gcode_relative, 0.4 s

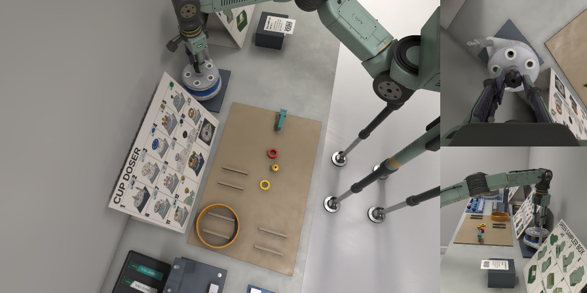R 847 56 174, 0 0 -100, -76 65 0, 35. Base. Camera 533 627 961, 17 -35 -92, -95 -30 -7

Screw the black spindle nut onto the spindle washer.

G91 G1 X-0.3 Y-0.3 Z0.0 A0.0 B0.0 C0.0 S45.3
